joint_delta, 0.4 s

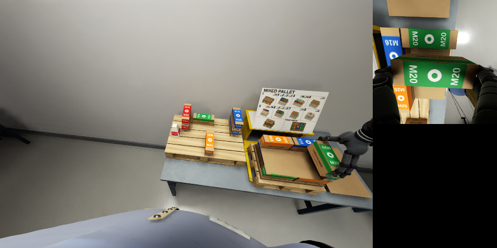R joints 117 80 -131 105 -75 1 -69, 592 -664 350, 0 1 -100, -100 -4 0, 152, tips 0 -99 171, 15 98 173, -15 98 173. Torso joints 903. Base. Camera 131 4 995, 63 13 -76, 20 -98 -1

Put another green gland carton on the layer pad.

R501512504492491494461500t500513506i500488505m500490504 B500500500
